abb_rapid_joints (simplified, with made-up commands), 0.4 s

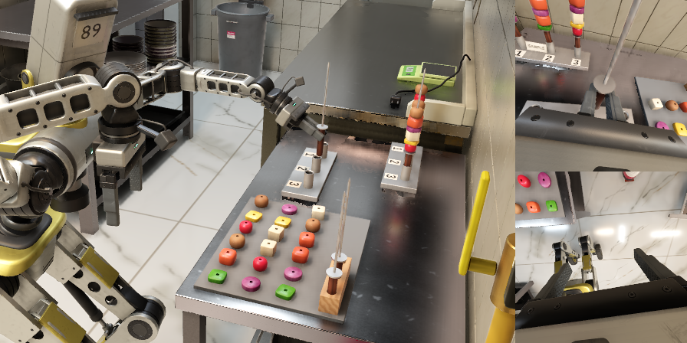R joints 7 129 27 114 -40 99 -144, 279 -292 276, 0 0 -100, 0 -100 0, 110. L joints 87 75 -83 95 -98 32 8, 599 380 144, 85 -23 -47, -26 -96 0, 17. Torso joints 236. Base. Camera 603 -1158 812, -10 88 -46, 99 14 5
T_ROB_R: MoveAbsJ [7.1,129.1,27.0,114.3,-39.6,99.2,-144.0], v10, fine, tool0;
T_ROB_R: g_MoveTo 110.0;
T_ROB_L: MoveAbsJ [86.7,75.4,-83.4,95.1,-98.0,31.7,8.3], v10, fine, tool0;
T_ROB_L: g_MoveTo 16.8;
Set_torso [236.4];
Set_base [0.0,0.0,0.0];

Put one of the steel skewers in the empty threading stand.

T_ROB_L: MoveAbsJ [84.1,80.1,-80.9,88.2,-82.6,31.6,-9.7], v200, fine, tool0;
T_ROB_L: g_MoveTo 9.9;
